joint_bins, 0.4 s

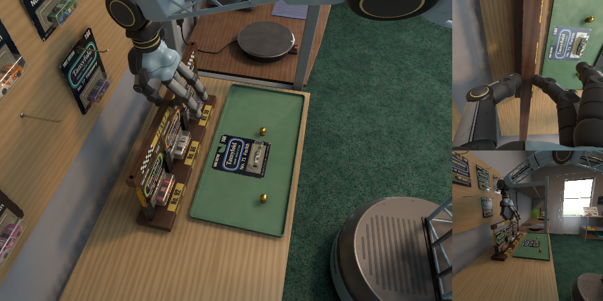R joints -11 69 -32 51 32 71 168, 943 -32 1035, -7 0 -100, -100 7 7, 15, tips 0 -22 175, 30 95 176, 0 17 177, -30 94 176. Torso joints 675. Base. Camera 682 560 1700, 10 -56 -82, -99 -15 -2

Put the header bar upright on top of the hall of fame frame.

128 132 129 129 129 123 128 1 128 128 128 128 128 128 128 128 128 128 128 128 128 128 128 128
